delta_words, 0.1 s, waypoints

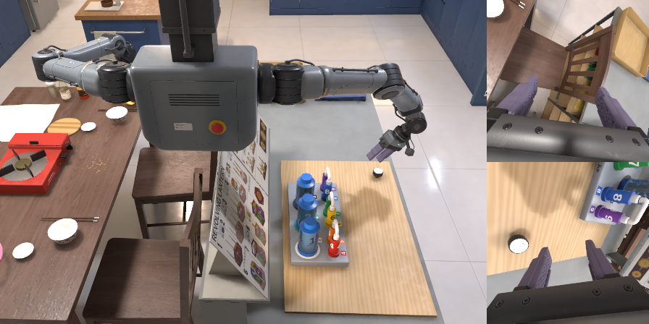R 496 1143 1348, -58 82 2, -75 -52 -40, 57. L -432 976 1706, 24 83 51, 92 -36 14, 94. Base. Camera 1304, -2 65 76, 100 2 0

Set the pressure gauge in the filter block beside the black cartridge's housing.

R right 15 down 7 away 17 tipnear 6 cw 10 tipright 10 L right 0 tipaway 0 B499500500
